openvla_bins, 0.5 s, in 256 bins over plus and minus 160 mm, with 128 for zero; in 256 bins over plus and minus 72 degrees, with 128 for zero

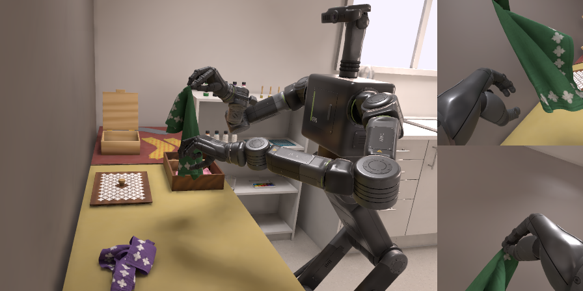R -79 -189 1109, -76 35 -54, -11 -90 -43, 0, tips 14 42 125, 22 47 125, 6 51 126, -10 43 56, -22 42 51. L -90 46 1060, -71 56 42, 61 79 -2, 30, tips 15 -24 124, 24 -70 125, 6 -69 125, -10 -41 63, -22 -39 59. Base. Camera 587, 7 -96 -28

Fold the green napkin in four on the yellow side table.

128 128 128 128 128 128 0 128 128 128 128 128 128 128 128 128 128 128 128 128 128 128 156 111 112 136 127 125 80 128 128 128 128 128 128 128 128 128 128 129 129 128 128 128 128 128 128
